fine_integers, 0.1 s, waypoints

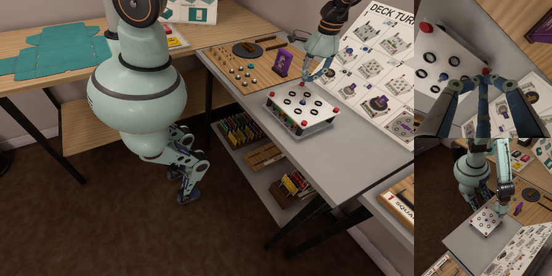R 418 -263 895, 1 0 -100, 99 15 1, 0, tips 0 -7 146, 6 5 147, -7 5 147. Base. Camera -160 -632 1278, 30 56 -77, 89 -45 2
41788,-26280,89460,20390,23812,47,0,0,-668,14649,646,473,14662,-665,484,14667,0,0,0

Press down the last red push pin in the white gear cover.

41814,-25733,89181,20433,23866,9,0,0,-334,14484,143,212,14445,-155,202,14461,-6,-4,0
